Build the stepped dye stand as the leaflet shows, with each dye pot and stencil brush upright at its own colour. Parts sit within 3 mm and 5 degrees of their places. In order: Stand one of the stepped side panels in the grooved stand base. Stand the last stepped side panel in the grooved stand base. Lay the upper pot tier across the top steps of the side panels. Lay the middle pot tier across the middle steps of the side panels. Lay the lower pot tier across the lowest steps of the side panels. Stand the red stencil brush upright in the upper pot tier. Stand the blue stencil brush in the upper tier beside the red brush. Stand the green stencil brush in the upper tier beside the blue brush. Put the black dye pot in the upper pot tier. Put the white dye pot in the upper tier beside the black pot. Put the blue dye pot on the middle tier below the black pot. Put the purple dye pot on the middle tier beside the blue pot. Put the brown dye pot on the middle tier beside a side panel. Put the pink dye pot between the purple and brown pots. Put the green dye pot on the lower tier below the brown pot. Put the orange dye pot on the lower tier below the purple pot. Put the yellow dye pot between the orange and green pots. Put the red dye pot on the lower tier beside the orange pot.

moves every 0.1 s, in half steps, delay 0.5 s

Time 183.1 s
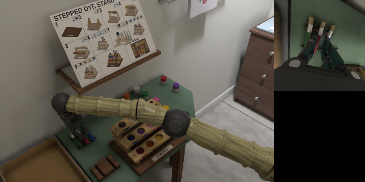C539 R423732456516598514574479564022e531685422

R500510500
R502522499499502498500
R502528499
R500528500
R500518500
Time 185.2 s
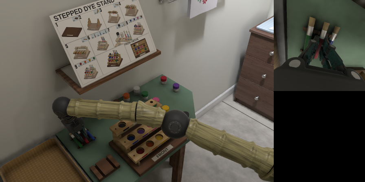C539 R423736456516598513574479564013e531686423

R561456505543514506500
R567446510540514509500
R571440515539516510500
R571438515539518510500
R571440515540518511500
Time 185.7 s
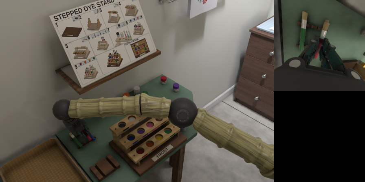C539 R430730455517591537578464552013e540665423

R571442515542516510500e544430446
R571442512540516509500e537442444
R568442512539518510500e532450438
R567444510539518510500e529456433
R565450507538516508500e524464437
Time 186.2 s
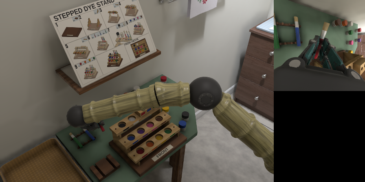C539 R449714460516573567588459524013e556637413

R562456504533514506500
R569456503535516508500e525474457
R575454501538518508500e526476479
R572460501536516510500e527480499
R564470500532514508500e520486497
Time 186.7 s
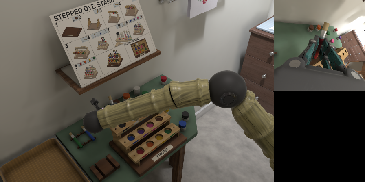C539 R469699463521546586593464496013e565623397

R551486500527512504500e506496485
R536500500520510502500
R517512499510506502500
R506512498
R502510499500502500500
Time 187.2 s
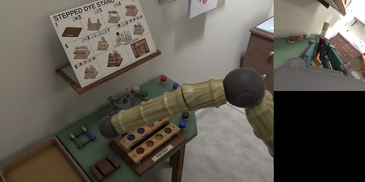C539 R488688464530519593594477474013e573616391

hold
hold
hold
hold
R499506498
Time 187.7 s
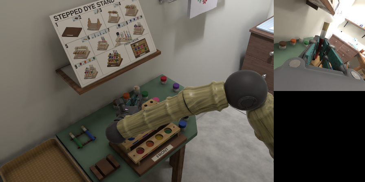C539 R493690464534511593593482468013e572617389

R497512500
R497512503
R497508503
R497504503
R497502503
R497502503503500500500
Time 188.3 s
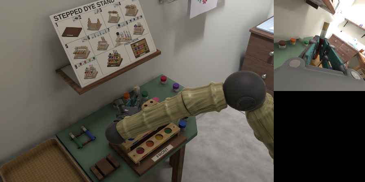C539 R493691464534511593593482468013e572617389

R498502501505500503500e495502504
R503504497510498510500e498502514
R505510493517498515500e498504520
R508514491518500516500e492508509
R507516492517500515500e487510493
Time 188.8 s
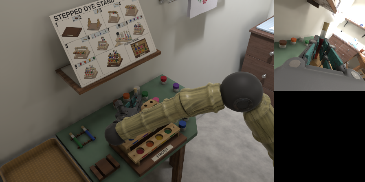C539 R492692465535511593593481468013e570618389

R505518493512500508500e485510491
R502518496505500503500
R500514500
R500508500
hold
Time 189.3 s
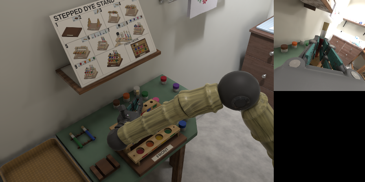C539 R494695463533502594594497467013e568620391

hold
hold
R502500499500500500510
R502498499500500500508
hold
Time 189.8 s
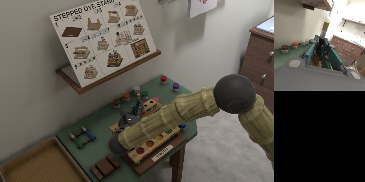C539 R494698463533500594594499467013e566621390

R499498498
hold
R500500500
R497498493
R491496476
R487492464
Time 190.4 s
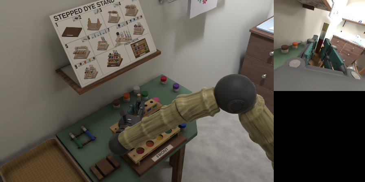C539 R494698463533501594594499467021e567621390

R483492463497500500500e499500498
R475496469493498498500e502500522
R465500482485494494500e503502526
R448504493477488490500e502504532
R433510503467484488500e499508547
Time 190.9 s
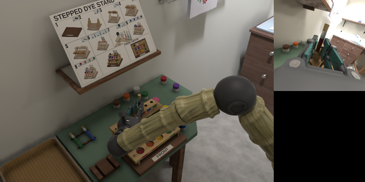C539 R492697459533500594594499467021e566621387

R425520512459482484500e496512559
R422526514456480484500e494520566
R422528511457478485500e491526569
R429532511459480487500e487530567
R435538509460480486500e485534564
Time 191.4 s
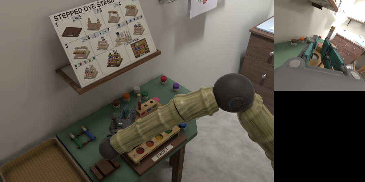C539 R482697454528512595596489474021e566622392

R435544506460480486500e480542562
R436550503459480487500e476550563
R439556500457482488500e474556560
R438558499456482487500e470566558
R435562496455480485500e461578554
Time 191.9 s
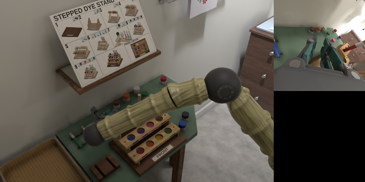C539 R460706457515549586595468501021e562630412

R436564497453478486500
R440562502452480488500
R449552510452482488500
R460544514456484489500
R474530518461488493500
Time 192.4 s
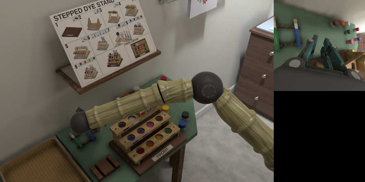C539 R443721456511577562587462531021e554647428

R484516518467492494500
R490510516475494494500
R495506509485496497500
R499502506492498499500
R500498503
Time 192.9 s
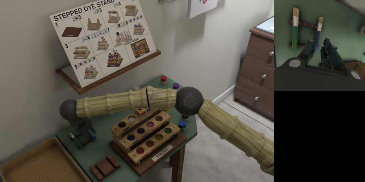C539 R431733459514595527577472558021e543671436

hold
hold
hold
R500514500
R500526500
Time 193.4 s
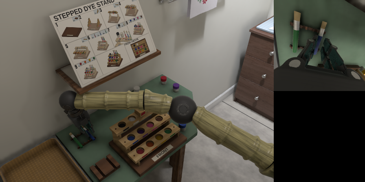C539 R429735462516598513574479564021e539679436

R500526500
R500514500
R502504499
R500502500
hold
R500500500500500500479
